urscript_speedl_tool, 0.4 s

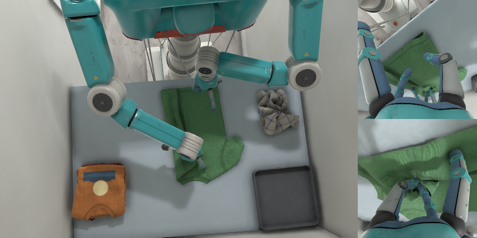R 45 1115 21, 5 100 -7, 75 0 66, 0, tips 0 -6 124, 80 0 120, 0 7 125, -78 0 121. L 104 1063 258, 8 98 -16, 96 -3 28, 38, tips 0 26 123, 96 0 108, 0 -26 123, -96 0 108. Base. Camera 1932, 0 99 13, 100 0 0

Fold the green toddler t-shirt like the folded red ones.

speedl(in_tool([-0.001, 0.004, -0.011, 0.00, 0.00, 0.00]), a=5) # right
rq_move(254) # right
set_thumb([0.000, 0.000, 0.000]) # right
set_index([0.000, 0.000, 0.000]) # right
set_middle([0.000, 0.000, 0.000]) # right
set_ring([0.002, 0.000, 0.002]) # right
speedl(in_tool([0.000, 0.000, 0.000, 0.00, 0.00, 0.00]), a=5) # left
rq_move(178) # left
set_thumb([0.000, 0.000, 0.000]) # left
set_index([0.000, 0.000, 0.000]) # left
set_middle([0.000, 0.000, 0.000]) # left
set_ring([0.000, 0.000, 0.000]) # left
set_base([0.000, 0.000, 0.000])
